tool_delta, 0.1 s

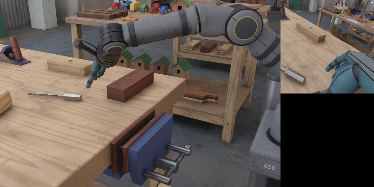R -147 332 851, -47 88 9, 19 0 98, 34, tips 13 8 105, 13 71 105, 5 36 62. Camera 1288, 0 40 92, 100 0 0

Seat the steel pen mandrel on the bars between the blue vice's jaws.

R501501503500500500499t500502500i500499500m500500500
